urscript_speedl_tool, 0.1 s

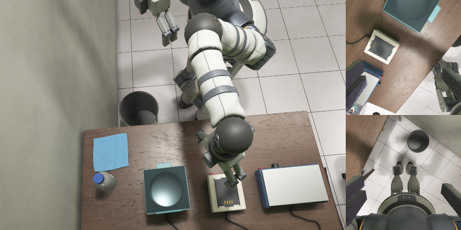R -51 611 501, 0 100 0, -60 0 80, 120. L 110 690 131, 0 100 0, -60 0 80, 120. Camera 978, 0 94 35, 100 0 0

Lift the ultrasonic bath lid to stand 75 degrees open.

speedl(in_tool([0.001, -0.001, 0.000, 0.00, 0.00, 0.00]), a=5) # right
rq_move(0) # right
speedl(in_tool([0.000, -0.001, 0.001, 0.00, 0.00, 0.00]), a=5) # left
rq_move(85) # left
